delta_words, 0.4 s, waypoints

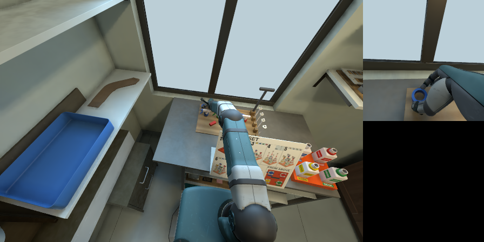R 196 823 807, -43 84 35, 63 0 78, 22, tips 16 20 124, 16 69 125, 7 44 65. Base. Camera 855, 0 79 61, 100 0 0

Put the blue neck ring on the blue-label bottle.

R right 50 up 56 near 40 cw 4 close 14t500505499i500496499m500500501
